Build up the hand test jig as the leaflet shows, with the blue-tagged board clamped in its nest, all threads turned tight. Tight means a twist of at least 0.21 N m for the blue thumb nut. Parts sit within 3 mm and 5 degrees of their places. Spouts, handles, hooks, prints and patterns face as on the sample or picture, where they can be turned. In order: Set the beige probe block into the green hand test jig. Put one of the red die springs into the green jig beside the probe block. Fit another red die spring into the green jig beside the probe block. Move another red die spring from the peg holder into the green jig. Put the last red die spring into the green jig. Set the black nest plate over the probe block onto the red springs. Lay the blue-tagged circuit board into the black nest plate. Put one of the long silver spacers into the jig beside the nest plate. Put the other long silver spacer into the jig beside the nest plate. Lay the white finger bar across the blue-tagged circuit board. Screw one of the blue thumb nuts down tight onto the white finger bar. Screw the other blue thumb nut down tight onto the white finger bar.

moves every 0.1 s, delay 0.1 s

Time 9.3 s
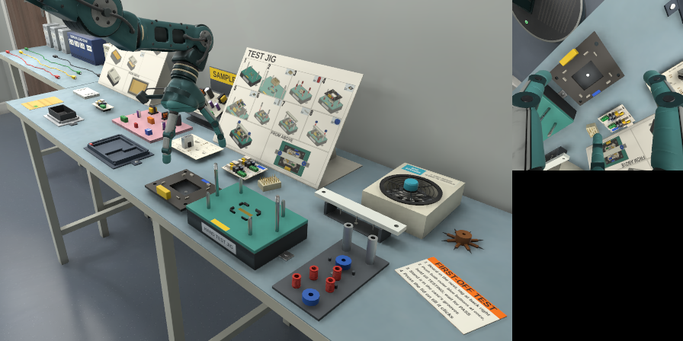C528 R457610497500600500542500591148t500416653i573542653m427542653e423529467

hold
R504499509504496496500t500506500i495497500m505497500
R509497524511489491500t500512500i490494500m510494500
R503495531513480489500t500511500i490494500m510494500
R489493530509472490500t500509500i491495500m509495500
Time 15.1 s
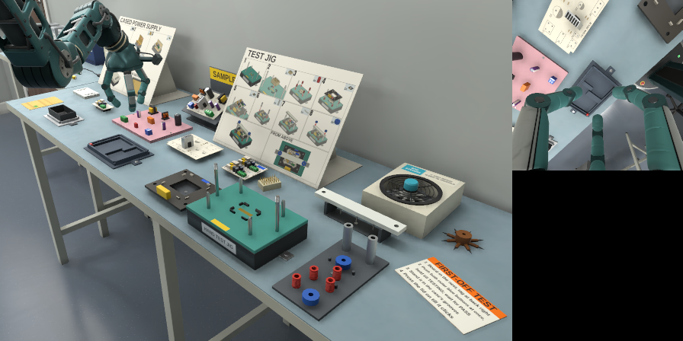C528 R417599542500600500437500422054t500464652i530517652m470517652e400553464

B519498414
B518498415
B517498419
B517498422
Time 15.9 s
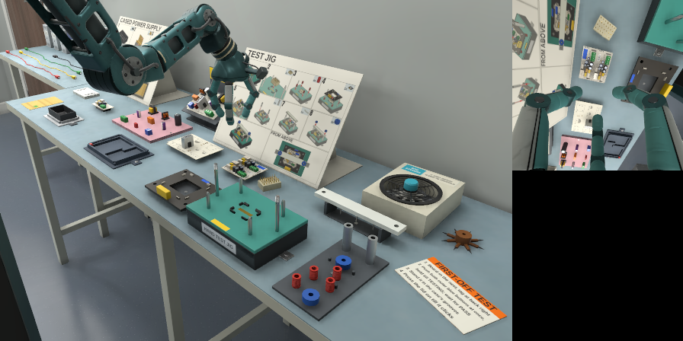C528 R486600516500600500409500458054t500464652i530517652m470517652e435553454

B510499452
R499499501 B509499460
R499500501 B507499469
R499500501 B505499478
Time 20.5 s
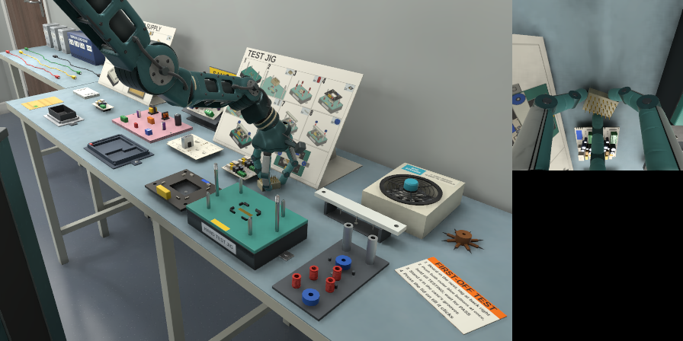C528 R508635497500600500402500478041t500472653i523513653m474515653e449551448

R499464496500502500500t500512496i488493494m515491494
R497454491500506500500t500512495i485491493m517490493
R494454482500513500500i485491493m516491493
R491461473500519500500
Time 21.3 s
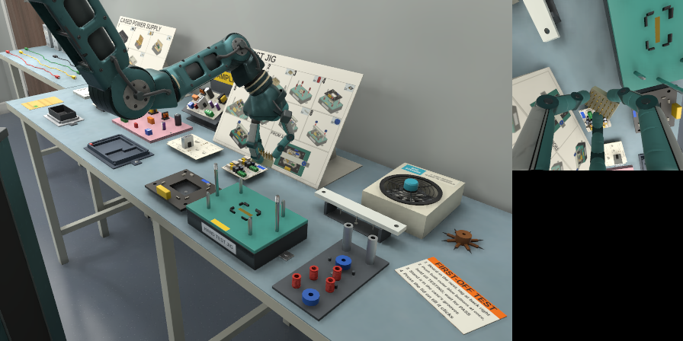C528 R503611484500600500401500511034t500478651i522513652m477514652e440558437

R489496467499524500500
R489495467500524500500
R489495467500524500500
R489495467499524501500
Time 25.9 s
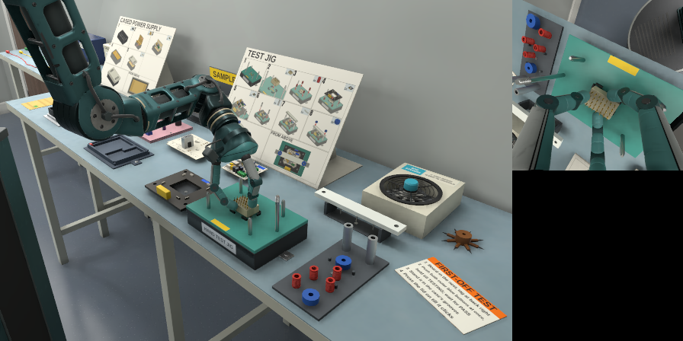C528 R492621449521594472443535574034t500477651i522513652m477513652e429563427

Ri484494493m518495493
Ri484494493m518495493
Ri483494493m518495493
Ri483494493m518495493
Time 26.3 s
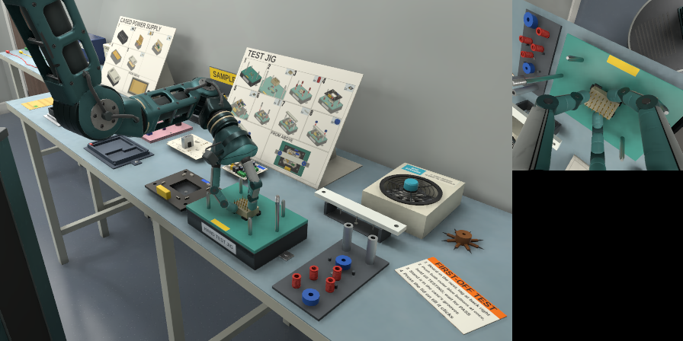C528 R492622449521594472443535574034t500477651i522513652m477513651e429563428

Ri483494493m518495493
Ri483494493m518495493
Ri483494493m518495493
Ri483494493m518495493
Rt500505498i487496495m513496495
R500500500t500502500i496498499m505499499
R500499500t500499500i501500500m499500500
Rt500499500
R500499500t500498500i501501500m499501500
R500495500t500498500i502501500m499501500
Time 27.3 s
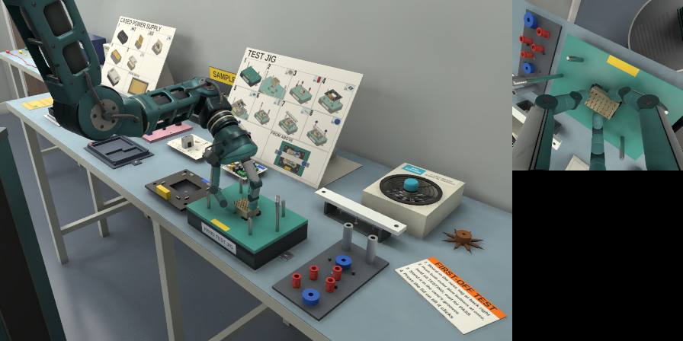C528 R492622449521594472443535574038t500475651i524514652m475515652e429563427

R500489500t500494500i504502500m496502500
R500483500t500494500i504502500m496502500
R500482500t500494501m498501500
R500487499
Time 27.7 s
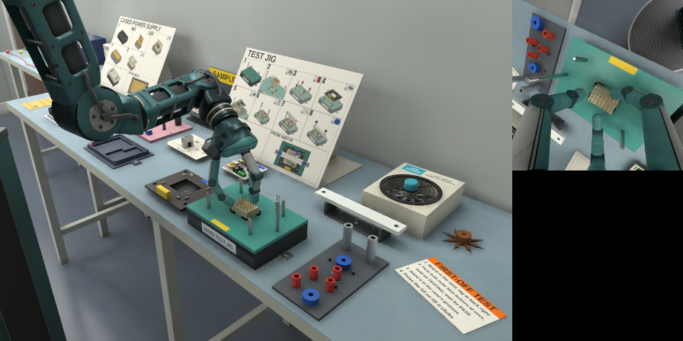C528 R492617449521594472443535574047t500470652i527516652m472516652e429563427

hold
hold
Rt500499500
R500499500t500503500i498499500m502499500
R501489500t500508500i493496500m506496500
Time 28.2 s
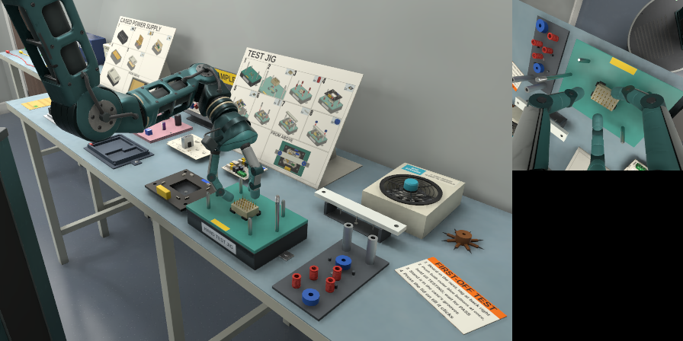C528 R492615449521594472443535574049t500467652i528516652m471516652e428563427

R502478498500501500500t500512500i490494500m509495500
R508466490503504501500t500502500i496498500m504498500
R515462481505507501500t500504498i495497498m505497498
R524471471508511501500t500502500i498499500m501499500
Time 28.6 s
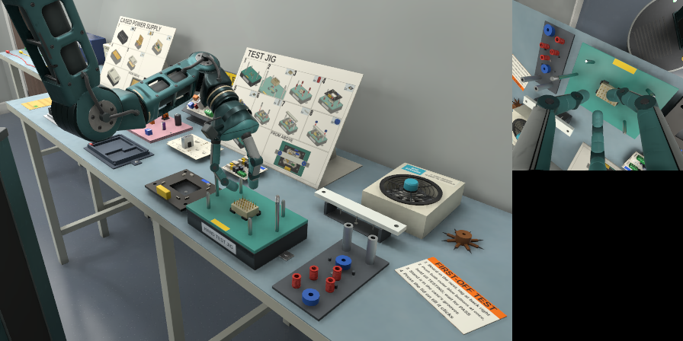C528 R493607447520594473444534576032t500477652i521512652m478513652e429563426

R529486465509515502500t500504501i497498501m503498501
R532499461510516503500t500502501
R533507461510516503500t500501500i499499500m501499500
R533511461510516504500m502499500
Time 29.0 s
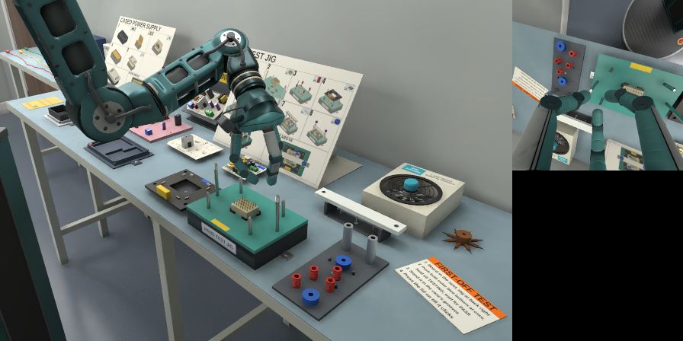C528 R504599434513598482459522589027t500479653i518511653m481511653e435562425

R532514461509516504500
R531520462508516504500
R528529464507515504500
R522538472506512503500
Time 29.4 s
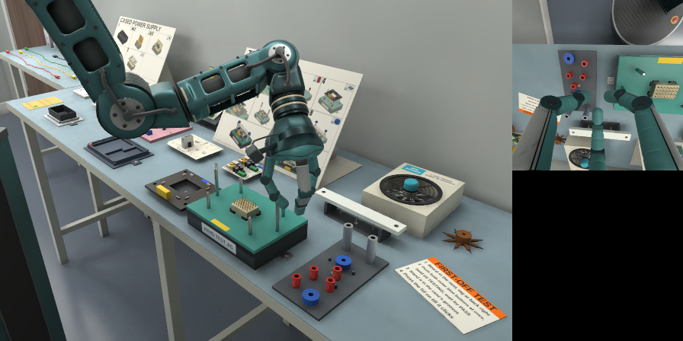C528 R518607417503600495482505598025t500479652i518510652m482510653e451557421

R515544481504508502500
R508539491502504501500
R503529497500502500500
R500516500
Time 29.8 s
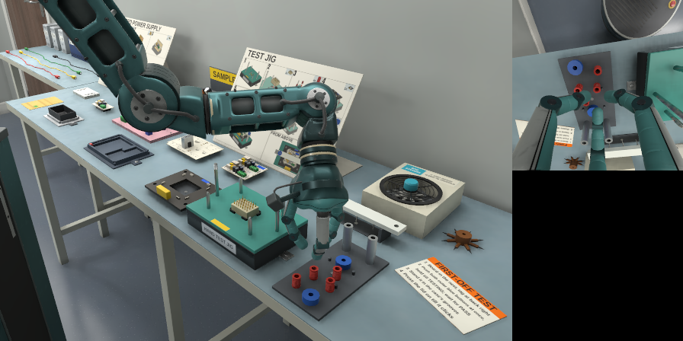C528 R524622410499600500492500600025t500479652i518510652m483510653e458554419

hold
hold
hold
hold
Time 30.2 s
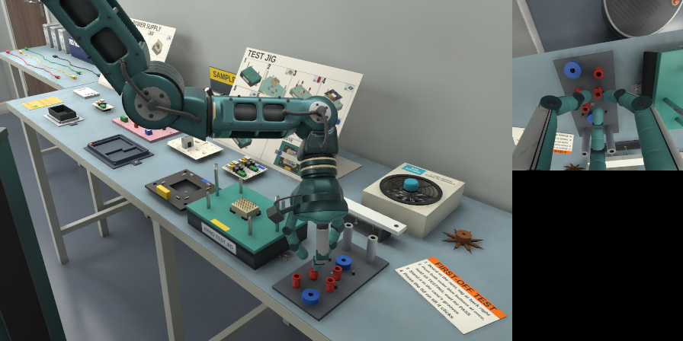C528 R524626410500600500493500600025t500479652i518510652m483510653e459554419

hold
hold
R500507500
R500514500
R501517500
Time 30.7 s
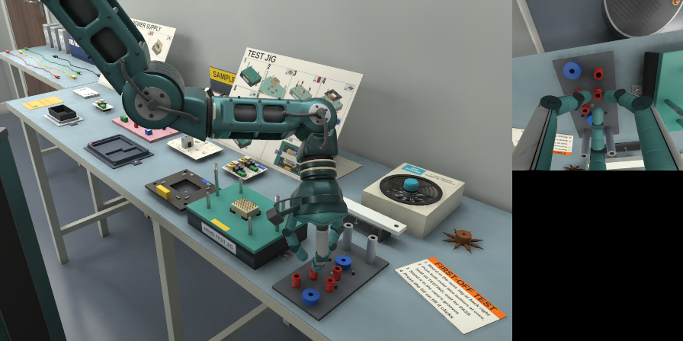C528 R524628410500600500493500600025t500479652i518510652m483510653e459554419

R501514500
R500509500
hold
hold
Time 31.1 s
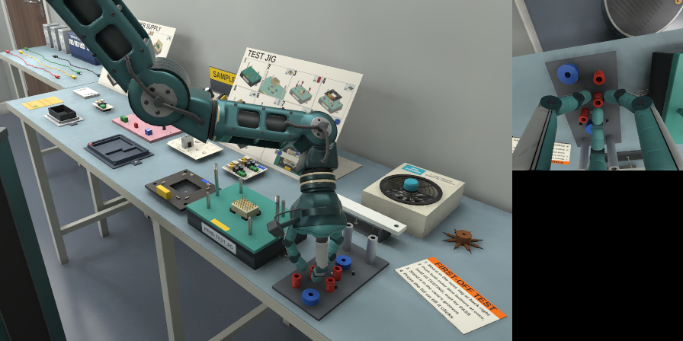C528 R524633410500600500493500600025t500479652i518510652m483510653e461553419

hold
R500500500
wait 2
Rt500505500i496498500m504497500
R500501500
Rt500505500i496498500m505497500
Rt500501500i499500500m501499500
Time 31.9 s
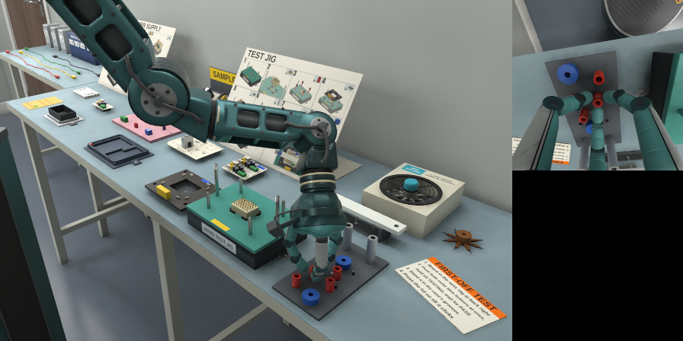C528 R524633410500600500493500600017t500484652i515509652m486508653e461553420

Rt500504498i495497497m506497497
R500498500t500509496i489493494m511493494
R500489500t500511495i486492493m514492492
R500477501
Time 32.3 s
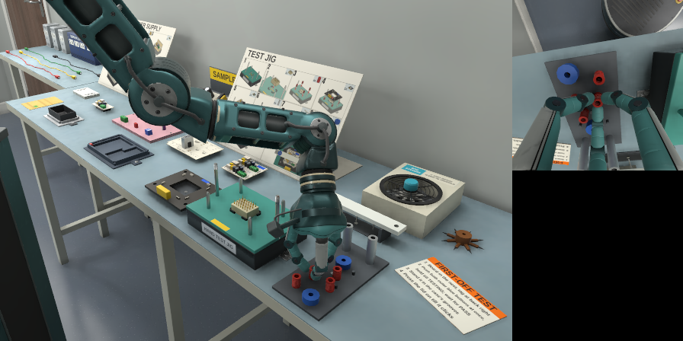C528 R524633410500600500493500600012t500486652i513507651m489507652e461553420

R499462503500499500500t500510495i487493493
R497453507500498500500t500511495i486492492m513492492
R495449514500496500500t500511494m514492491
R492451523500494501500
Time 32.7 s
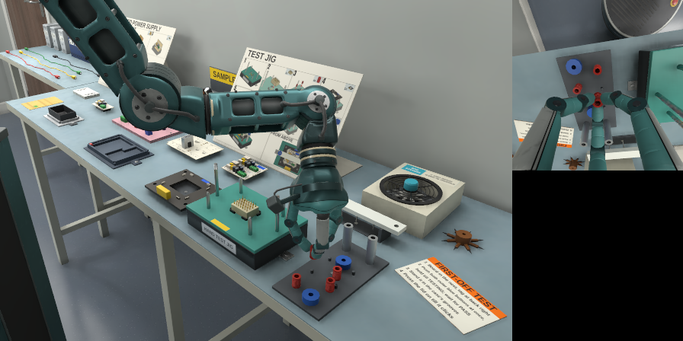C528 R524619411500600500492500600010t500486652i512507651m489506651e457555419

R488459534500490501500
R485470543500488501500
R483482549500486501500
R483493551500486500500
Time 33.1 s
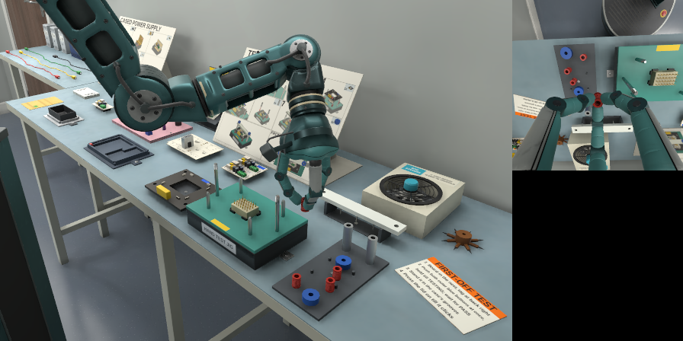C528 R519602424500600500479500598010t500487651i512507651m489506651e453556424

R483508547500486500500
R486520540501488501500
R491526525501493501500
R497524510
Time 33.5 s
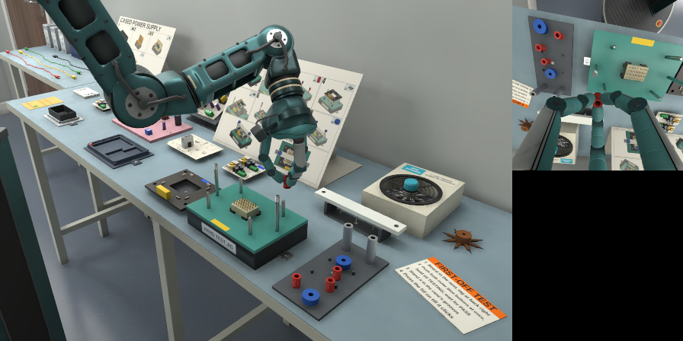C528 R513604443500600499461501592010t500487651i512507651m489506651e448557429

R499515501i485491491m513492492
hold
R500500500
hold
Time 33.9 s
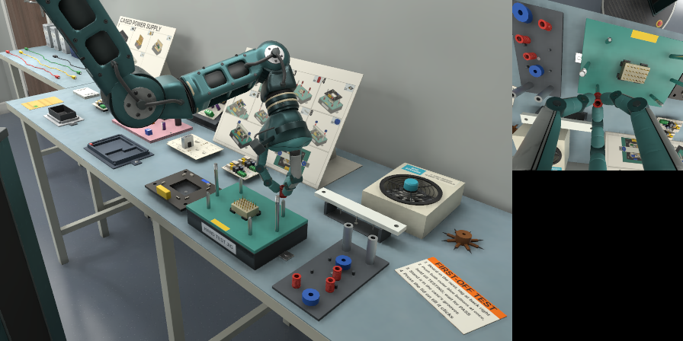C528 R512610445500600500459500591010t500487651i512507651m489506651e447558430

hold
hold
hold
R501506500
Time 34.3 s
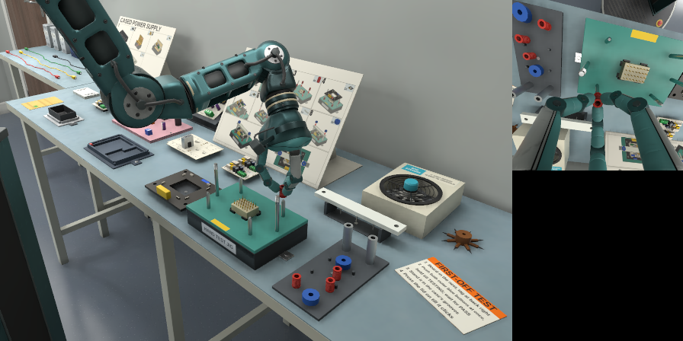C528 R512610445500600500459500591010t500487651i512507651m489506651e447558430

R501512500
R500516500
R500517500
R500518500
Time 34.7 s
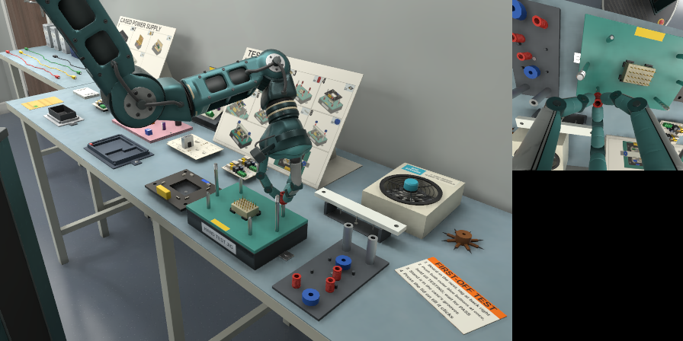C528 R512615445500600500459500591010t500487651i512507651m489506651e447558430

R500517500
R500514500
R500510500
R500505500
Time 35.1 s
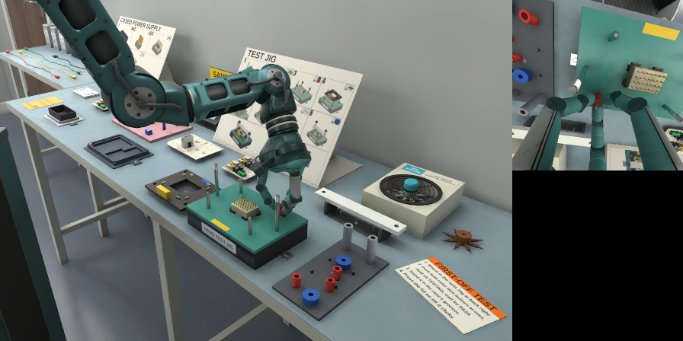C528 R512622445500600500459500591010t500487651i512507651m489506651e447558430

hold
hold
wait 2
Rt500506498i492495496m507496497
R500499500t500501500i499500500m501500500
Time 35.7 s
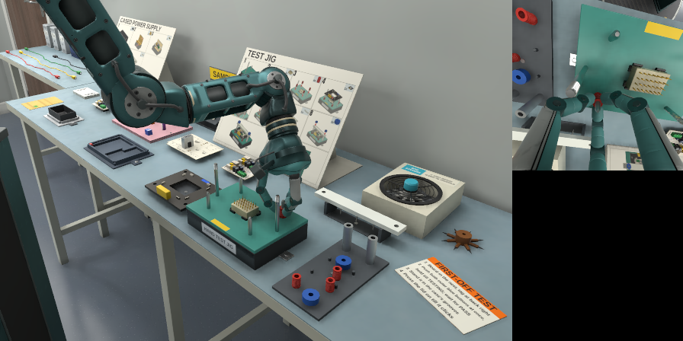C528 R512623445500600500459500591010t500487651i512507651m489506651e447558430

Rt500499500i501500500m499500500
R500498500t500499499i501501499m499501499
R500490500t500498499i502501499m499501499
R500479499t500497500i502501500m498501500
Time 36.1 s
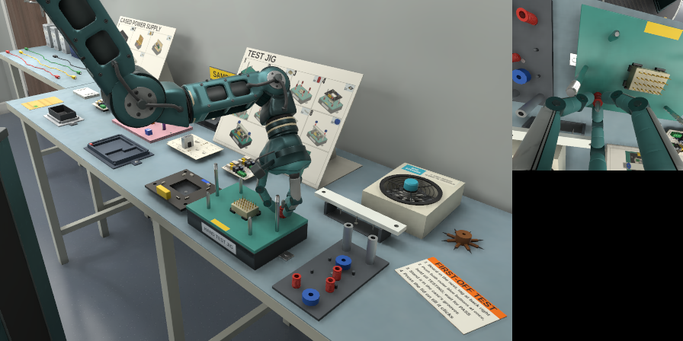C528 R512622445500600500459500591014t500485652i514508652m488507652e447558430

R501465495500501500500i502501500m498501500
R501457488500504500500m497502500
R502457476500509500500t500498501i502501501m497502501
R503465464500513500500
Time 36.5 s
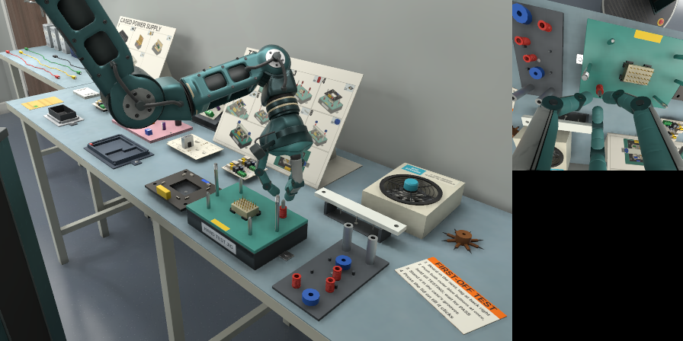C528 R512610443500600500461500592019t500482652i516509651m485508651e447558429

R504478455500516501500m498501501
R505489450499518501500t500499500
R505501449499519500500
R505511451499519500500
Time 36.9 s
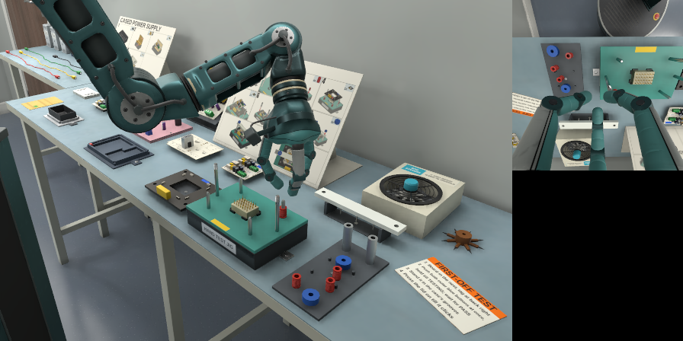C528 R514599427500600500482500598023t500480653i517510652m483510652e450558424

R504526457500516500500
R504537464500513500500
R502546475499509500500
R501547486499506500500
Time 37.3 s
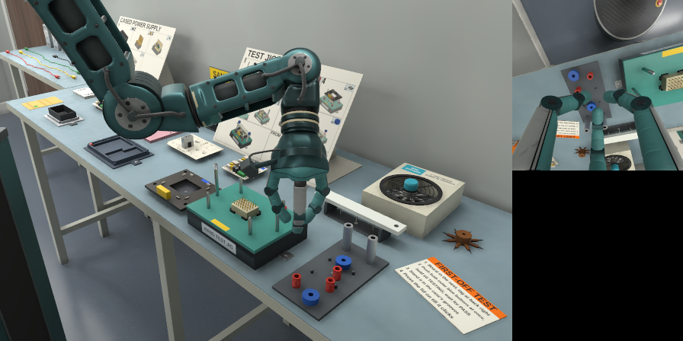C528 R515609409500600501505499600023t500480652i517510652m483510652e451558418

R500540494
R500528499
R500514500
hold
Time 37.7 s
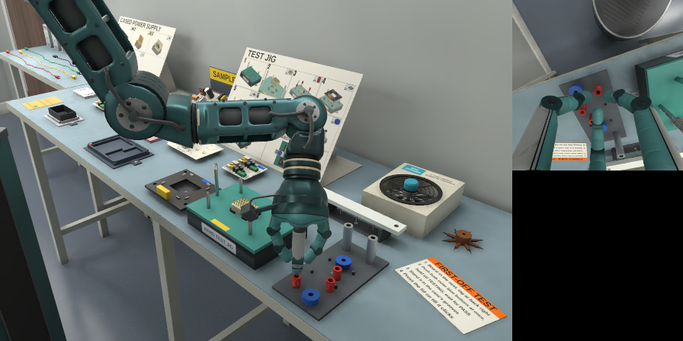C528 R516625405499600500510500599023t500480652i517510652m483510652e453557417

R500500500
hold
hold
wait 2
R500507500
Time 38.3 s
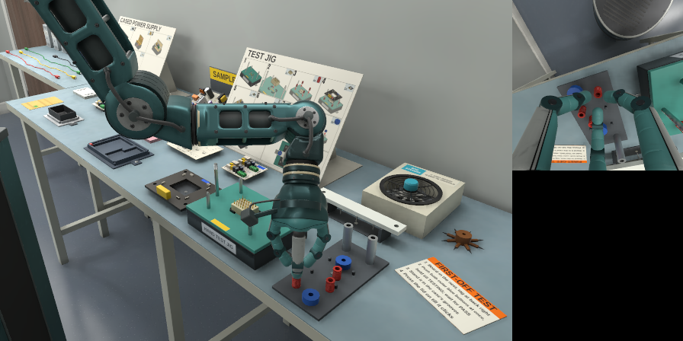C528 R516626405500600500510500599023t500480652i517510652m483510652e453557417

R500514501
R500517501
R501514501
R500509500
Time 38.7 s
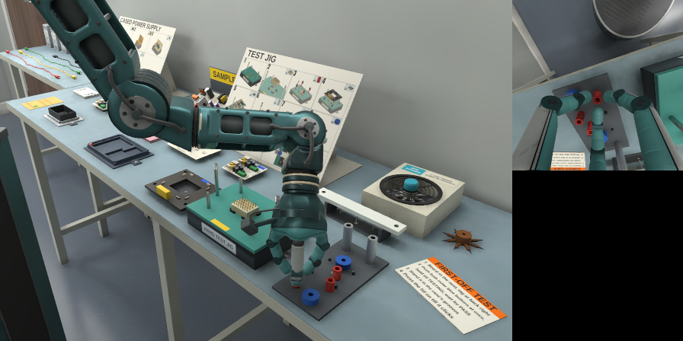C528 R516631405499600500510500599023t500480652i517510652m483510652e454556417

R500503500
hold
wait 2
R500501500t500505500i496498500m504498500
hold
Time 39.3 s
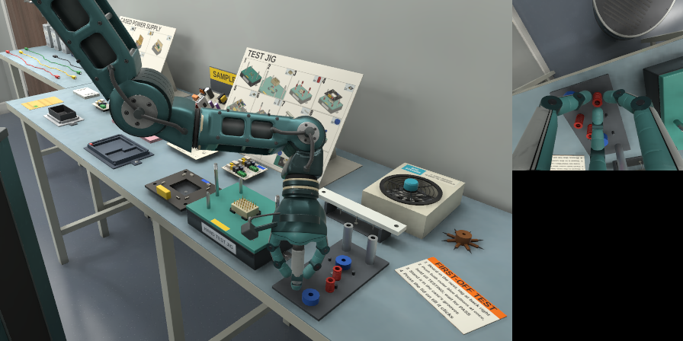C528 R516633405500600500510500599023t500480652i517510652m483510652e455556417

R500501500t500505500i496497500m505497500
Rt500502499i497498499m503498499
Rt500506497i492495496m508495496
R500498500t500510495i486492492m513492492
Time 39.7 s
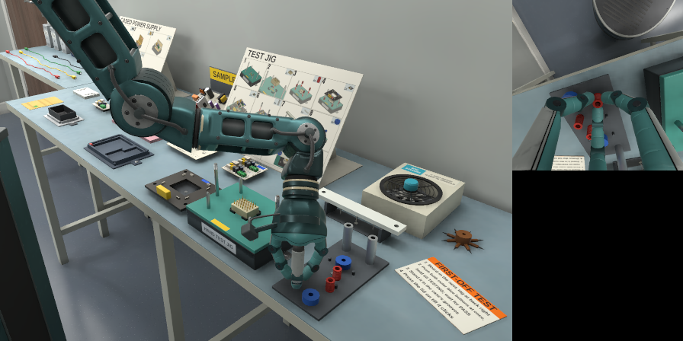C528 R516633405500600500510500599014t500485652i513508653m487508653e455556417

R500490500t500512494i485491490m515491490
R499479501m515491491
R497466503500498500500i486492492
R495456506500496500500
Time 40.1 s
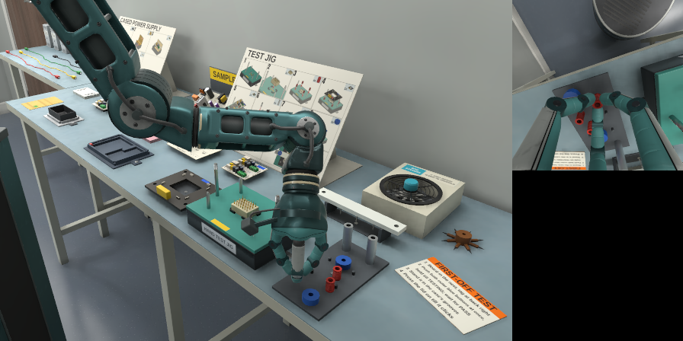C528 R516629405500600500510500599010t500487651i511506651m488507652e453557417

R488455513500492500500
R482459521500488500500
R477469527500484501500
R476478529500482501500
